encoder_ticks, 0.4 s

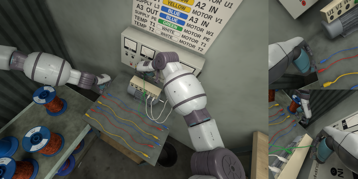R joints 95 24 -74 76 87 -63 -48, 840 34 222, 26 -8 -96, 1 100 -9, 0, tips 25 47 132, 29 67 134, 9 54 89. L joints 113 54 -123 110 38 -48 84, 703 255 72, 0 0 -100, -100 0 0, 7, tips 24 -38 133, 26 -78 135, 9 -54 92. Torso joints 505. Base. Camera 336 -116 879, 49 20 -85, 49 -87 8
3132,2319,1207,2911,3034,1326,1502,0,25,47,132,29,67,134,9,54,89,3333,2667,650,3304,2475,1499,3001,7,24,-38,133,26,-78,135,9,-54,92,505,0,0,2048

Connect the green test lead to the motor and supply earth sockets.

3132,2303,1210,2876,3041,1324,1478,0,26,61,125,30,54,127,9,54,82,3332,2664,650,3299,2478,1502,2999,8,24,-38,133,26,-78,135,9,-54,93,505,0,0,2048
